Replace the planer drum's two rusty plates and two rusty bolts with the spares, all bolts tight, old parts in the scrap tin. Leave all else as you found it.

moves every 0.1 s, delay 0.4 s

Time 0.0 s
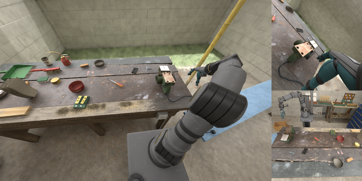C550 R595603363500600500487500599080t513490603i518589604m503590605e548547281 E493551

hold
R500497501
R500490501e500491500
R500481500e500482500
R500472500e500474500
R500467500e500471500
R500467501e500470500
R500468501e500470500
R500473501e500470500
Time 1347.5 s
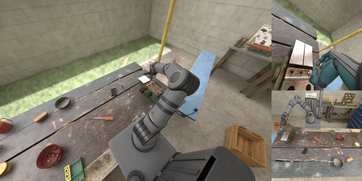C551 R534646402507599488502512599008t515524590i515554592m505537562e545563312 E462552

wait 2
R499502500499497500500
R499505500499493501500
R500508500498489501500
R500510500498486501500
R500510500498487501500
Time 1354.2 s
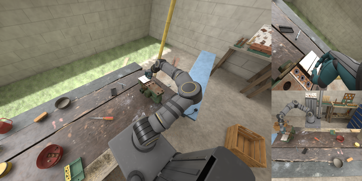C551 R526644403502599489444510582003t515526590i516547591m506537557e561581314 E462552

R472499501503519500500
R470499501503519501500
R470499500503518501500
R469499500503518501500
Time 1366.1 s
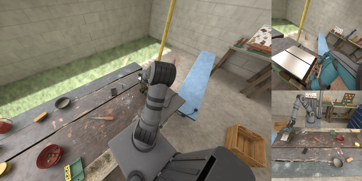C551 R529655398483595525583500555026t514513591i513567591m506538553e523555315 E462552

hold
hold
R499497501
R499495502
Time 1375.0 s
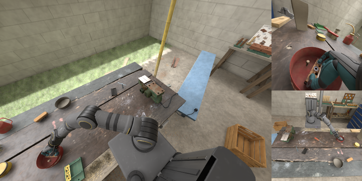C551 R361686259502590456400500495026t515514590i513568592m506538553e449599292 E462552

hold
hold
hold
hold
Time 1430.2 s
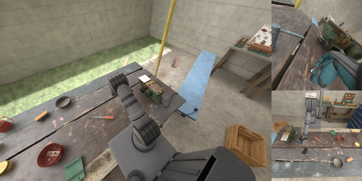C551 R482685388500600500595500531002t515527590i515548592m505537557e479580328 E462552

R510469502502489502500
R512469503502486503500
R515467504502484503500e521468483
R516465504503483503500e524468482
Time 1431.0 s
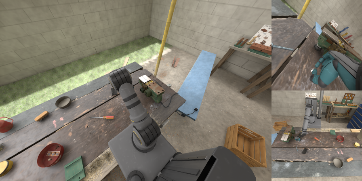C551 R486671389497600502590502543002t515527590i515548592m505537556e484568322 E462552

R517464504503482504500
R517465505503482504500
R519467505503482504500
R520471505503482503500
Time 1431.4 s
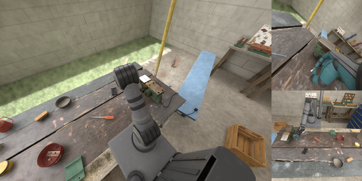C551 R491660390493600504580503559002t515527590i515548592m505537556e492559316 E462552

R520478505502482504500
R517485505502482504500
R516490504501482505500
R514493504501482505500
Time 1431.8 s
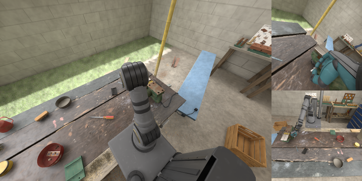C551 R496650392488599506568504574002t515527590i515548592m505537556e500552309 E462552

R515496504501482505500
R515497504501482505500
R516498504501482504500
R517499505501482504500
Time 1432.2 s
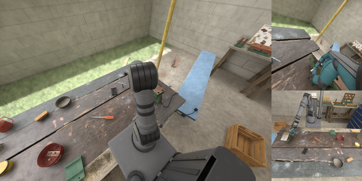C551 R501644393483598505552505585002t515527590i515548592m505537556e506549305 E462552

R517499505501481504500
R517499505501481505500
R517499505501481505500
R517499505501482506500
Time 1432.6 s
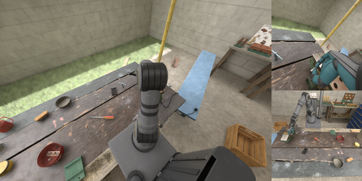C551 R505643394477597501536507593002t514527590i515548592m505537556e514549305 E462552

R517499505501482505500
R517499505501482505500
R517499506500482505500
R517499506499482505500
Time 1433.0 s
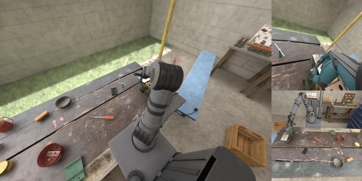C551 R510643395473596497517508598002t514527590i515548592m505537556e526551307 E462552

R516500505498482505500
R516501505498482505500
R516502505498482504500
R515502505498481504500
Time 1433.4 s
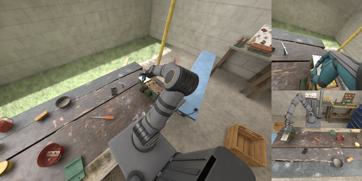C551 R514643396469595492497508600002t514527590i515548592m505537556e540556307 E462552

R515502505498481504500
R515501505497482504500
R515501505497482504500
R515502505497482504500
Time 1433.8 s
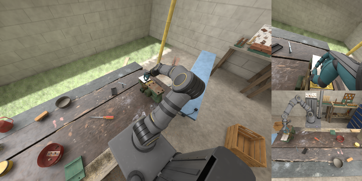C551 R519643397467593484478509597002t515527590i515548592m505537556e550564310 E462552

R514502505498483504500
R513503504498484503500
R510503504498486503500
R507504503498488502500
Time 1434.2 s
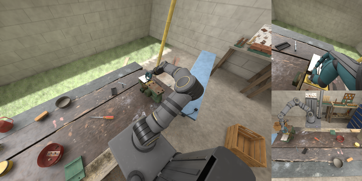C551 R524643399467591475459510591002t515527590i515548592m505537556e555572314 E462552

R505509502499492502500
R504513502
R503512501500498500500
hold
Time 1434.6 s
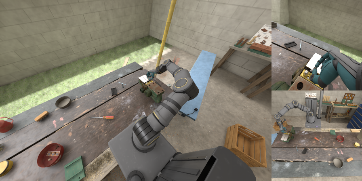C551 R528644400469589468444510582002t515527590i515548592m505537556e557580319 E462552

hold
hold
hold
hold
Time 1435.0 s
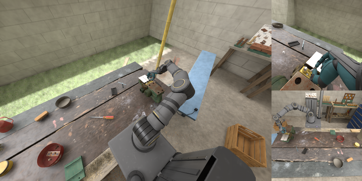C551 R530647400470588465438510578002t515527590i515548592m505537556e557585322 E462552

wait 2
R500503500503499497500e503500497
R500506500505499494500
R500508500506499493500
R500508500
R500507500
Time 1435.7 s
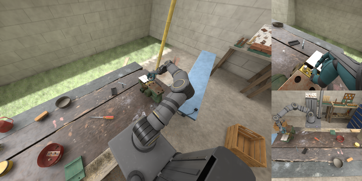C551 R530648400470589465438510578002t515527590i515548592m505537556e557585323 E462552

R500506500
R501505501
hold
R502502502
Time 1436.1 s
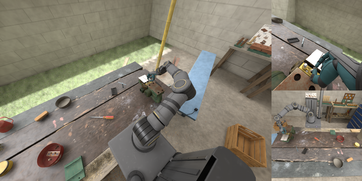C551 R530650400475592469438510578002t515527590i515548592m505537556e558584321 E462552

R501501502500500499500
R500500500505499494500
R497499499509498488500
R495498497514497483500
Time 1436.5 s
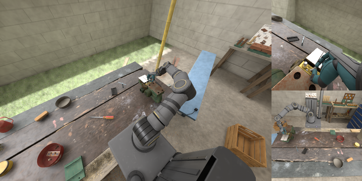C551 R531652400476592470438510578002t515527590i515548592m505537556e558585321 E462552

R494498496516497481500
R494499495516497480500
R494499495516497480500
hold
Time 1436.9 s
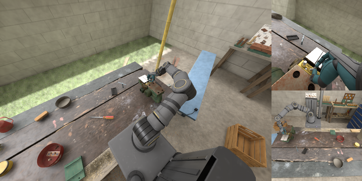C551 R531652401481594472438510578002t514527590i515548592m505537556e557583320 E462552

R497499498507498491500
hold
hold
hold
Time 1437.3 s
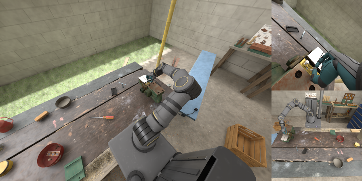C551 R530652400501599488437510577002t514528590i515548592m505537556e555573315 E462552

hold
R500501500
hold
hold
